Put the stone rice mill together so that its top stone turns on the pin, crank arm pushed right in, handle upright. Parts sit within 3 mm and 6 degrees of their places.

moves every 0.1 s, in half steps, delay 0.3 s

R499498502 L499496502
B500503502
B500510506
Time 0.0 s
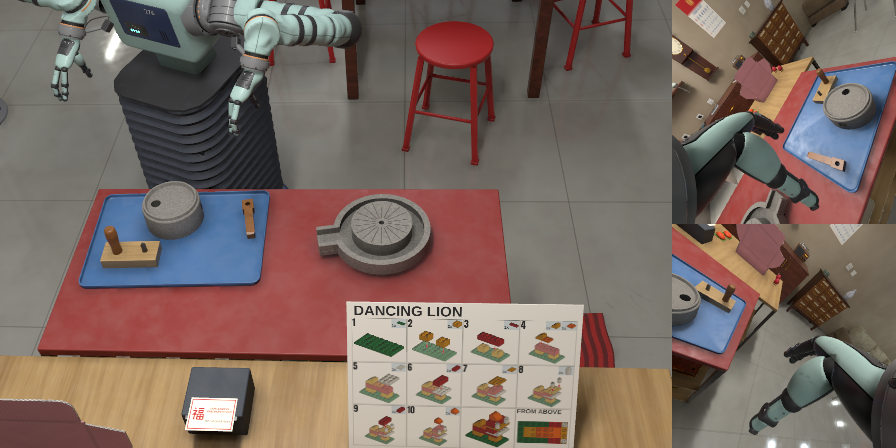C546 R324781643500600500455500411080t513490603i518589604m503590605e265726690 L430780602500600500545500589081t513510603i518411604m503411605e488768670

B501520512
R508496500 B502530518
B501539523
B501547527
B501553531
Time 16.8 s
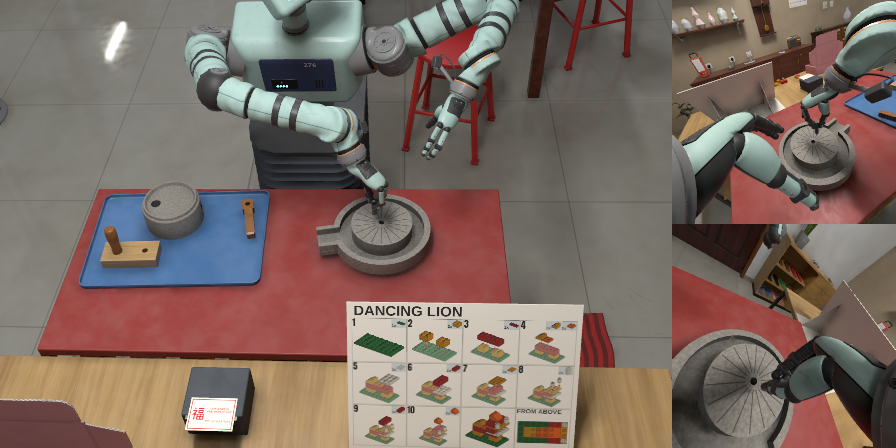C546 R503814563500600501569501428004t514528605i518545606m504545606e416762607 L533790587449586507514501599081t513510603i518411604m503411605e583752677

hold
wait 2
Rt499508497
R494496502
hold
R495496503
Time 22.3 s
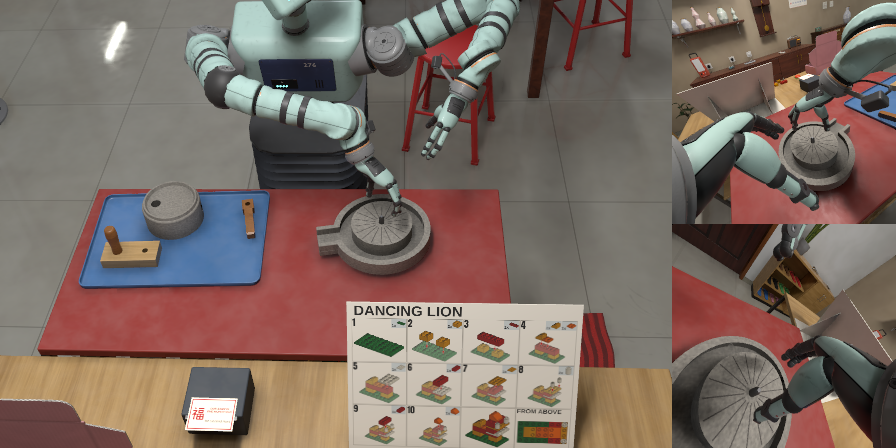C546 R506812563499600495571497429075t512496605i518584606m503583606e421761609 L533790587449585507514501599081t513510603i518411604m503411605e583752677

Rt500499500
hold
hold
hold
R493498504 L495498503
R471496508501504498500 L474500503
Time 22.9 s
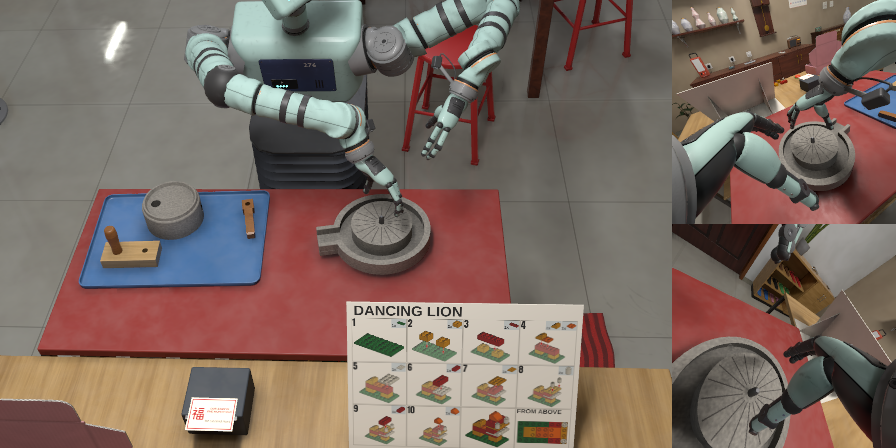C546 R506812563499600495571497429080t512489603i518588604m503590605e420761609 L533790587449585507514501599081t513510603i518411604m503411605e583752677

R447494512503510495500 L451502500
R421494514507516494500 L425504499
R405494516508518492500 L411508498
R397494518508520492500 L405510500500500500500
R396496521508520492500 L403510500500500500500
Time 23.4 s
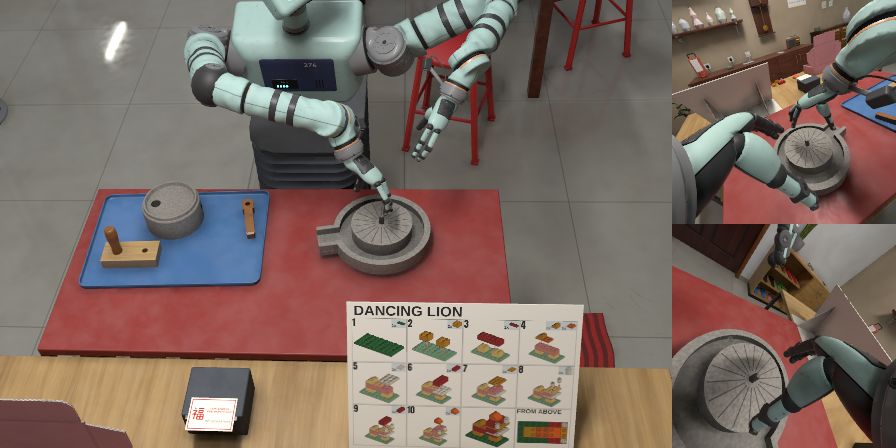C546 R498812564501600496567497425080t512489603i518589604m503590605e414759608 L525791587449586507514500599081t513510603i518411604m503411605e583752675

R398496520508520492500 L405512500
R395496519508520492500 L404512498e496580375
R395496519508520492500 L402510499e475568372
R396496521508520492500 L401510499e455554375
R394496521508522492500 L401510499e440546381
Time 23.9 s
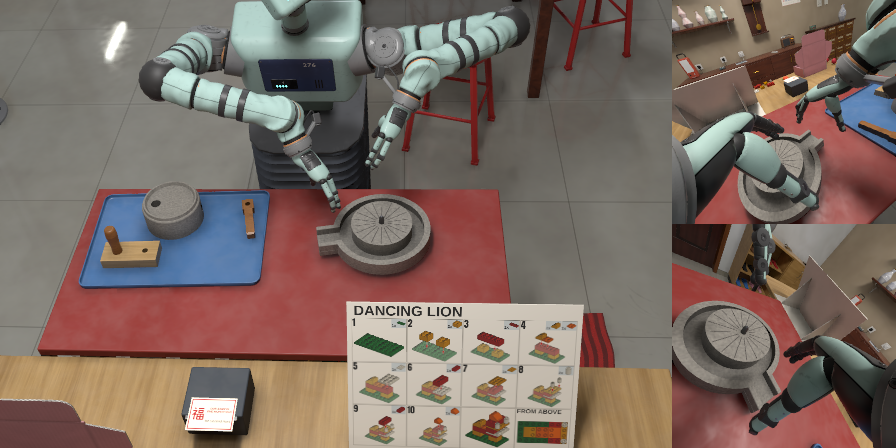C546 R471811569510599502551496414080t512489603i518589604m503590605e386755609 L499795586449586508514500599081t513510603i518411604m503410605e585762653

R394496521508522490500 L403510500e429536393
R394498521506520490500 L403512502
R396498521506520490500 L403514500
R396498521506520490500 L405512500
R396498521504520491500 L405514500
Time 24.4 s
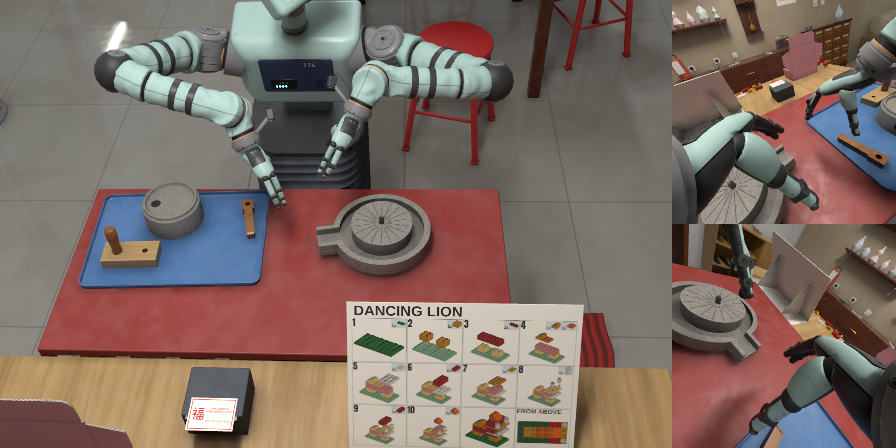C546 R442811575521598504532497405080t512489603i518589604m503590605e359755620 L472799586449586508514500599081t513510603i518411604m503410605e572776620

R396498521503520489500 L405514500
R396500521503520489500 L405514500
R398500520503520489500 L407516499
R400500520503522489500 L408516497
R400502522501522489500 L408518497
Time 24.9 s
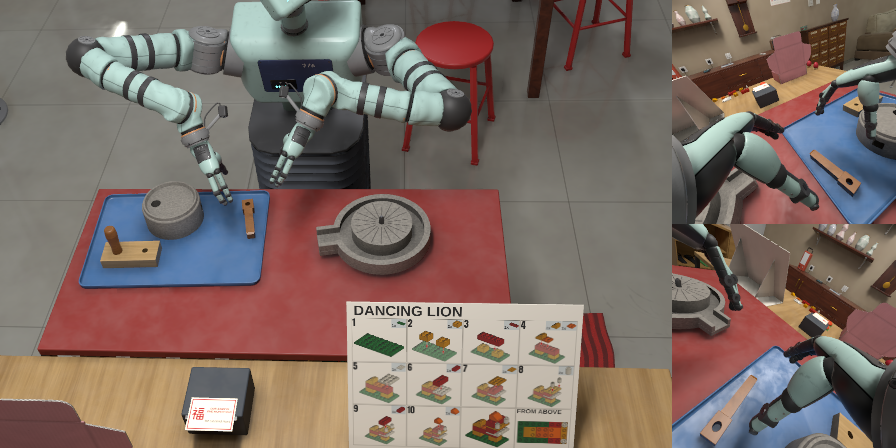C546 R414811580532595502513498401080t512489603i518589604m503590605e337759642 L445803585450586507514500599081t513510603i518411604m503410605e546779601

R400502522501520489500 L409518499
R400504522501520489500 L411520498
R402506521499520490500 L412522496
R406508520499518490500 L415524497
R414514518500518492500 L425526499
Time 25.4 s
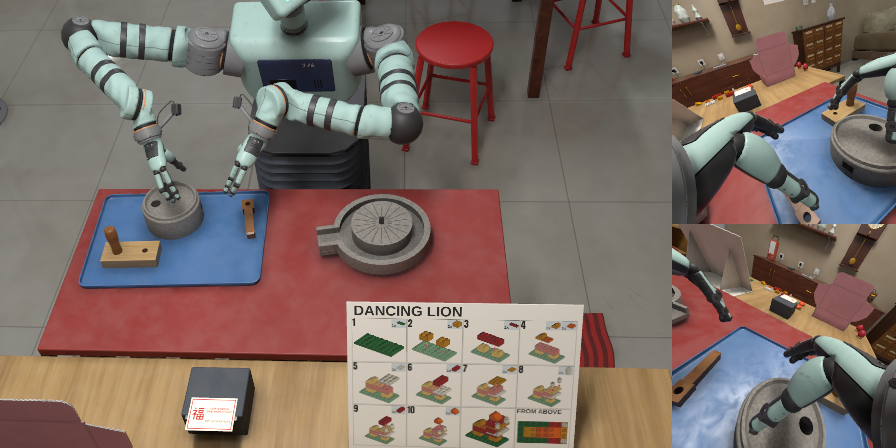C546 R385812586543590496493499400080t512489603i518589604m503590605e327762670 L418809585450586507514500599081t513510603i518411604m503410605e519782594

R435520513500514494500 L448530497
R463524510501510496500 L470530497
R485514504 L491518498
R499502502
hold
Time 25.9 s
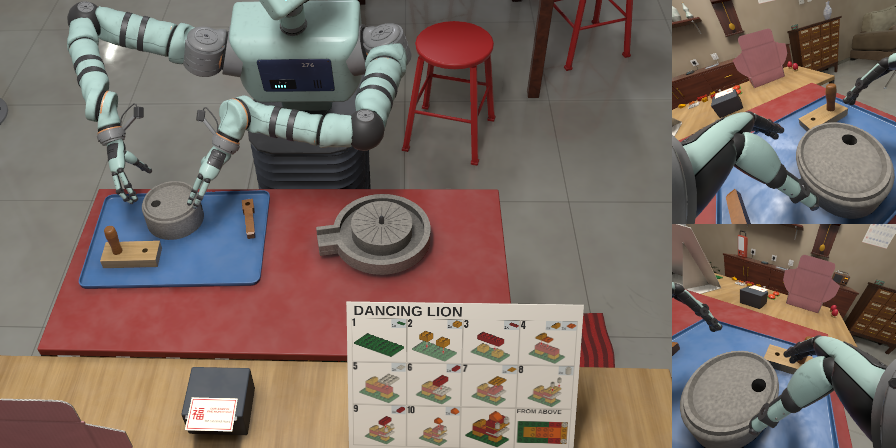C546 R363817590550586488477500403080t512489603i518589604m503590605e327762687 L398817585450586507514500599081t513510603i518411604m503410605e498787596

L502496501
hold
hold
R504496501
R508496500 L504496501
L504496501
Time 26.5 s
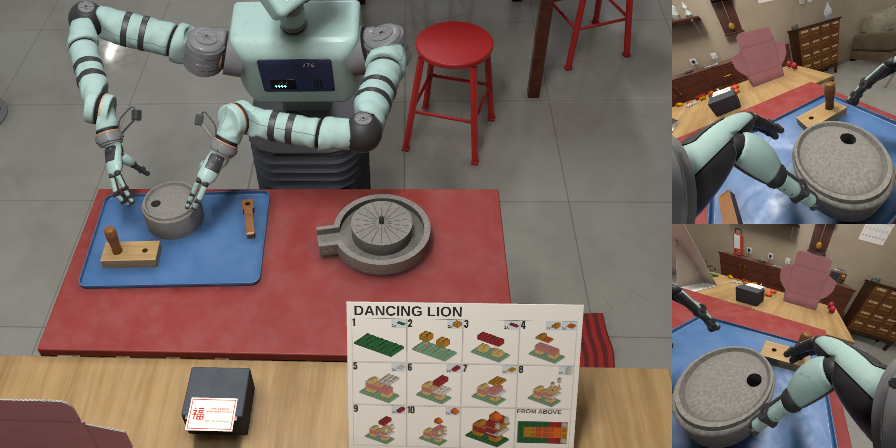C546 R362818591550586488476500403080t512489603i518589604m503590605e327762688 L397819584449586507514500599081t513510603i518411604m503410605e497789596

L504496501
hold
hold
R503516503 L501516502
R505538505 L499538502
R505548503 L499548502
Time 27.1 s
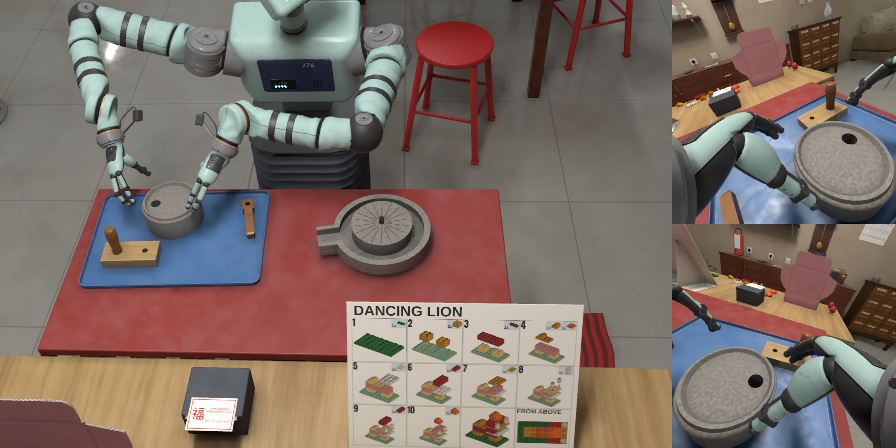C546 R362818590550586488476500403080t512489603i518589604m503590605e327762688 L397819584449586507514500599081t513510603i518411604m503410605e497789596

R504550501 L501550502
R504550501500502500500 L501548502
R507546502 L497544503
R515528500500500500500 L489526505
R520510499 L483510506
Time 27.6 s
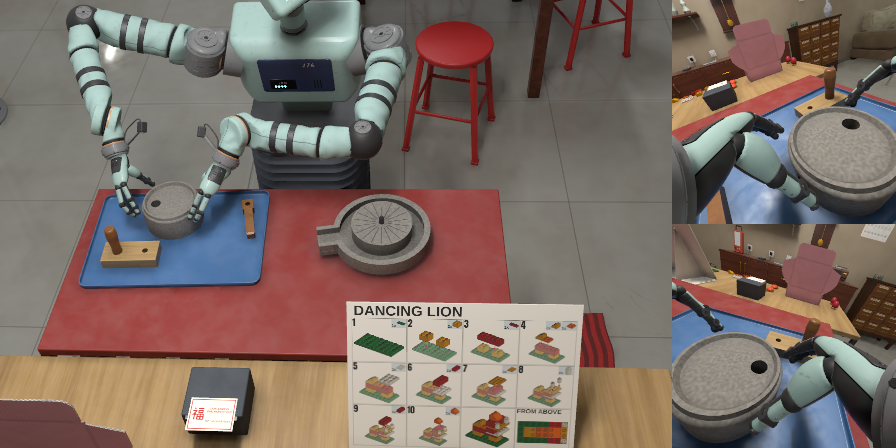C546 R363829590550586488476500403080t512489603i518589604m503590605e326763684 L397829584449586507514500599081t513510603i518411604m503410605e497796597

R520500499 L485500506
R520496499 L487496505
R522496498t504502501 L486496504
R522496498t507503502 L485496506t505497501
R520496497t510505502i503495502 L487498507t507496502i503503501
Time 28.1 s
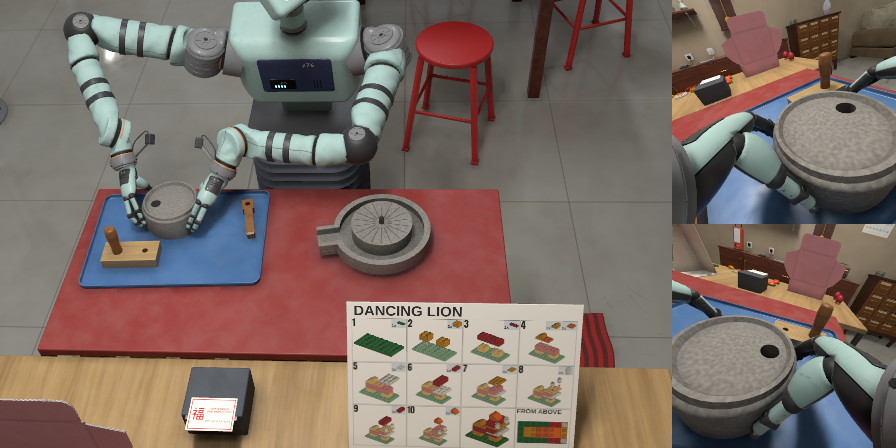C546 R366836590550586488476500403080t509488602i517591603m503590605e326764679 L393836585449586507514500599081t511512603i517410604m503410605e494800598

Rt512506503i505493503 Lt509495503i503504502
Rt515508504i506492503 Lt511495503i505505502
Rt515510505i506491504 Lt513494503i506506503
Rt516511505i507490504m501500500 L493496506t514492504
R516494500t518512505i506489504 Lt515491504i505507503
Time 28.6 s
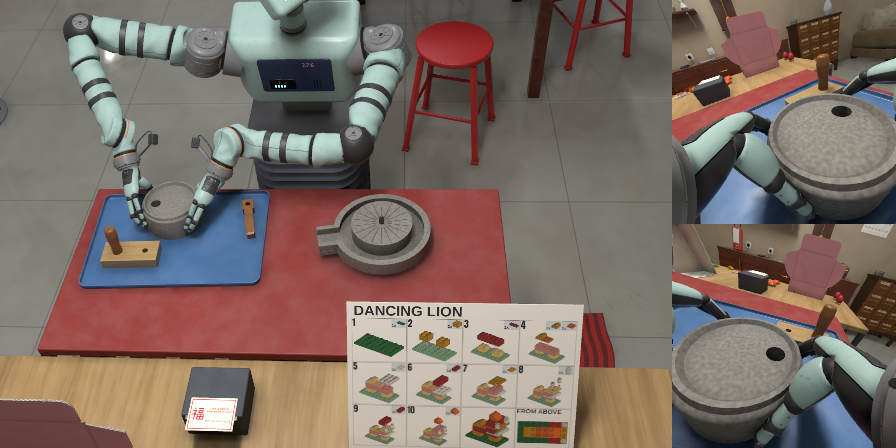C546 R368836590550585487475500403080t505484600i514594602m503590605e326765678 L391836585449586507514500599081t506514601i514408602m503410605e492800599

R516492500t519514505i506487504 L491494506t516490504i505509503
Rt520515505i506486504 L491492506t517488505i506509504
R518488499t520516505i506485505 L491490506t518488505i506510504
R516486500t521516505i506484505 Lt519487505
R516484500t522517504i506481505m500499500 L490486509t521486505i507511504
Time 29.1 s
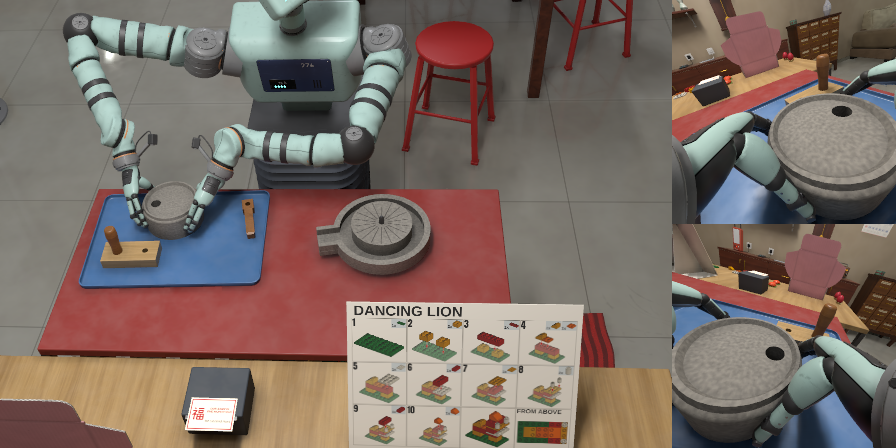C546 R368836590551585487475500403080t507484601i515594602m504590605e326765678 L392836585449586507514500599081t507515601i515408603m503410605e493800599

R516476500t523518505i506479506 L490478511t521485505i507512504
R516466500t523519505i507480506 L490468511t522483505i507513504
R519458501t524520504 L491460513t522482505i507513504
R519456503t524520504 L489458513t523482505i507514505
R519466501t525519504i507479506 L488468511t524482504i507515505
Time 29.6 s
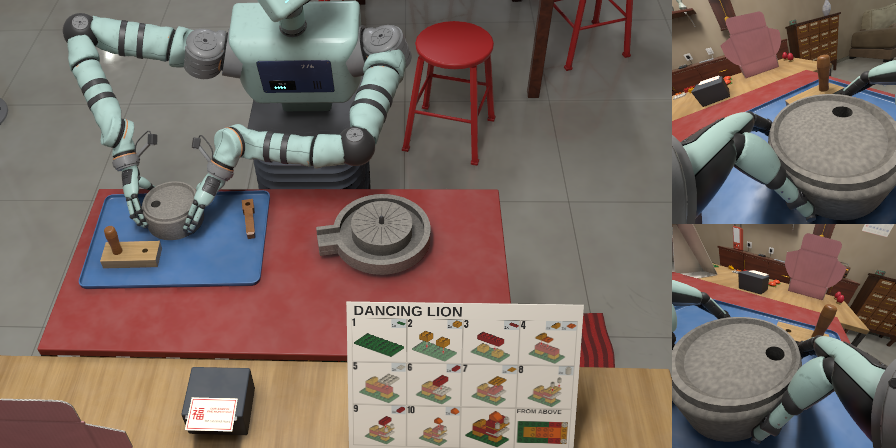C546 R367836589551585488475501403080t508485601i515593602m504590605e326764679 L392835584449586508514500599081t507515601i516408603m503410605e493800599

Lt526481504i507516505
Rt525520503i508479505 Lt526480504i507517505
Rt526521503 Lt527479504i507517505
R519486501i509480505 Lt527478503i507517505
Rt525522503 Lt528477503i507518505
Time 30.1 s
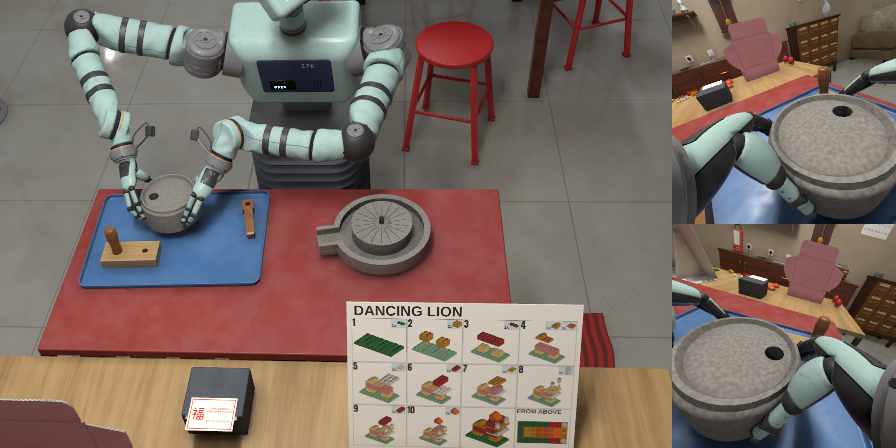C546 R367830589550586487475500403080t509485601i516594602m504589605e326763682 L392830584449586508514500599081t508514601i517408603m503410605e493797598

Rt525523503
Rt526525503 Lt528476503i507519505
Rt526527504i509479505 Lt528475503
Rt526528504 Li506520505
R523484500t526530504 L491484513t529474503
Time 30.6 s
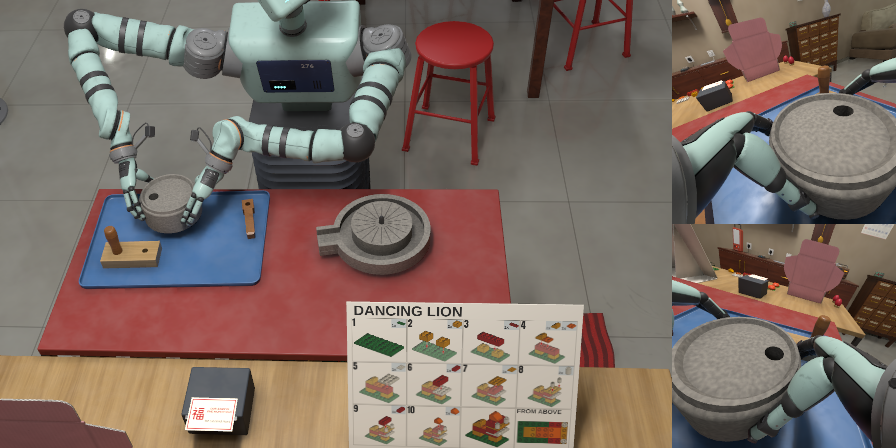C546 R367830589550586488475501403080t511484601i517594602m504589605e326763682 L392830584449586507514500599081t510515601i518408603m503410605e493797598

R532476498t526531504 L501476510t529473503i506521505
R547468496 L513470509t530472503
R562466492498496501500i508478506 L529468507501498502500t530471502i506522505
R576466489t527529503 L544468503502496501500t530471502
R589466485498494501500 L556468502502494499500t530471502i506524506e543480489
R599466483496492501500 L566468499500492500500i505524506
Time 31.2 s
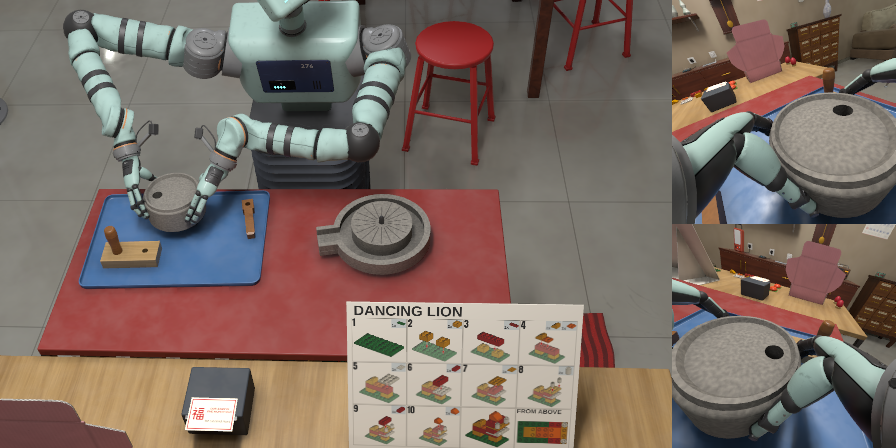C546 R371828589550586488476501403080t511486602i518595601m504589605e326763681 L396828583449586507514501599081t511514602i518408603m503410605e496796597

R607468482496492501500 L572468498500492500500
R609468482498492501500t528529502 L574470497502494501500
R609468484498492501500e522504403 L574470497502494499500t529471502
R609470484496494501500e532502399 L574472497502492499500
R611470483496494501500i506477506e537502397 L574472497502492499500t528471502i505525506
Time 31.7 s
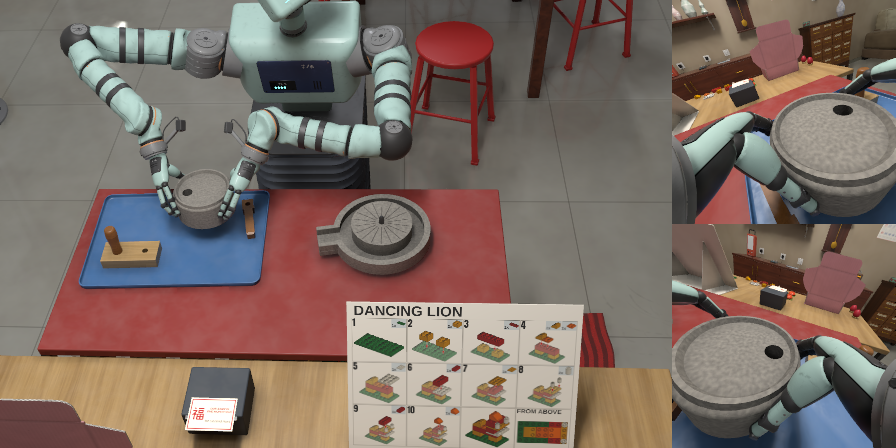C546 R392822584551585491481501402080t511487602i519596601m504589605e326765668 L417822580449586503508501600081t512514602i518408603m503410605e514793594

R611472483496492501500t529529502e546502397 L574474497500492500500t528471502
R611472483496492501500 L574474497500494500500
R610472486496492501500 L574474497502494499500
R610474486496494501500 L573476495502492499500t527471502
R610474486496494501500t530530502 L573476495500492500500
